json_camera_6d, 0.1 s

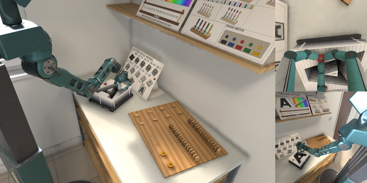R -116 -6 1434, -2 83 56, -94 18 -29, 17, tips 0 -17 135, 14 8 135, -14 8 135. Base. Camera 1713, 1 -83 -55
{"arm": {"position": [-0.116, -0.006, 1.434], "rotation": [0.342, 0.531, -0.775, -0.940, 0.177, -0.293], "gripper": 0.017, "thumb": [0.000, -0.017, 0.135], "index": [0.014, 0.008, 0.135], "middle": [-0.014, 0.008, 0.135]}, "base": [0.000, 0.000, 0.000]}

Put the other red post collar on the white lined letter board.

{"arm": {"position": [-0.116, -0.001, 1.437], "rotation": [0.342, 0.531, -0.776, -0.940, 0.177, -0.293], "gripper": 0.002, "thumb": [0.000, -0.012, 0.132], "index": [0.007, 0.004, 0.131], "middle": [-0.008, 0.003, 0.131]}, "base": [0.000, 0.000, 0.000]}
